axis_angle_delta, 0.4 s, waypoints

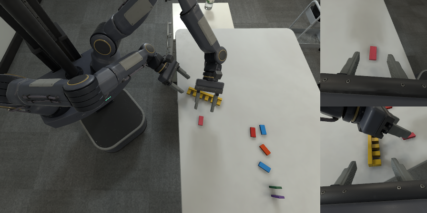R 384 382 52, 75 39 -53, 46 -89 0, 75. L 532 366 51, 53 -64 -56, -77 -64 0, 60. Camera 622 57 688, -32 23 -92, 63 78 -2

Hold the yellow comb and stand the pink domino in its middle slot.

right position: 0.4 0.2 -0.4; gripper: 5.8
left position: 0.2 -0.4 -0.5; gripper: 4.3
